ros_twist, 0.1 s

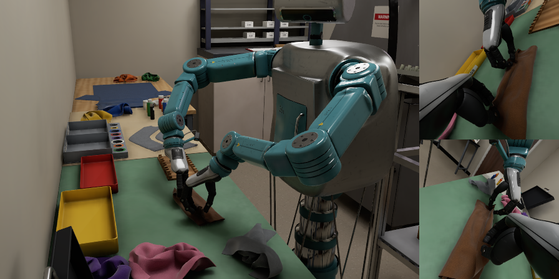R 464 -54 35, 0 0 -100, 9 100 0, 8, tips 16 39 121, 21 59 123, 4 64 124. L 441 86 42, 0 0 -100, -90 43 0, 20, tips 15 -30 124, 21 -64 125, 4 -66 125. Base. Camera 712 1114 589, -27 -91 -31, -96 28 0

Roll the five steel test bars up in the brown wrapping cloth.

right_twist: {linear: {x: -0.001, y: -0.010, z: 0.000}, angular: {x: 0.00, y: 0.00, z: 0.00}}
right_gripper: {position: 0.002}
right_thumb: {thumb_x: 0.000, thumb_y: 0.000, thumb_z: 0.000}
right_index: {index_x: 0.000, index_y: 0.000, index_z: 0.000}
right_middle: {middle_x: 0.000, middle_y: 0.000, middle_z: 0.000}
left_twist: {linear: {x: 0.000, y: 0.000, z: 0.000}, angular: {x: 0.00, y: 0.00, z: 0.00}}
left_gripper: {position: 0.001}
left_thumb: {thumb_x: 0.000, thumb_y: -0.027, thumb_z: -0.011}
left_index: {index_x: 0.000, index_y: 0.016, index_z: -0.013}
left_middle: {middle_x: 0.000, middle_y: 0.008, middle_z: -0.010}
cmd_vel: {linear: {x: 0.000, y: 0.000}, angular: {z: 0.00}}
